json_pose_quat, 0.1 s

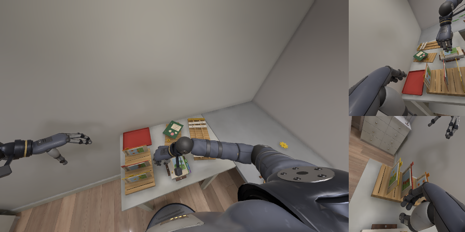R 374 -38 132, 2 1 -100, 40 92 2, 12, tips 15 33 124, 24 59 125, 6 60 125, -10 40 66, -21 39 59. L 484 314 281, 0 -24 -97, -51 84 -21, 96, tips 15 12 123, 21 -106 124, 4 -106 125, -13 -107 122, -28 -104 102. Base. Camera 125 -25 771, 64 -21 -74, -31 -95 0
{"right": {"position": [0.374, -0.038, 0.132], "rotation": [0.011, 0.202, 0.979, 0.007], "gripper": 0.012, "thumb": [0.015, 0.033, 0.124], "index": [0.024, 0.059, 0.125], "middle": [0.006, 0.060, 0.125], "ring": [-0.010, 0.040, 0.066], "little": [-0.021, 0.039, 0.059]}, "left": {"position": [0.484, 0.314, 0.281], "rotation": [0.032, 0.260, -0.958, 0.119], "gripper": 0.096, "thumb": [0.015, 0.012, 0.123], "index": [0.021, -0.106, 0.124], "middle": [0.004, -0.106, 0.125], "ring": [-0.013, -0.107, 0.122], "little": [-0.028, -0.104, 0.102]}, "base": [0.000, 0.000, 0.000]}

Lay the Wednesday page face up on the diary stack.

{"right": {"position": [0.373, -0.016, 0.148], "rotation": [0.012, 0.308, 0.951, 0.010], "gripper": 0.010, "thumb": [0.015, 0.033, 0.125], "index": [0.024, 0.060, 0.125], "middle": [0.006, 0.060, 0.126], "ring": [-0.010, 0.040, 0.067], "little": [-0.021, 0.039, 0.060]}}
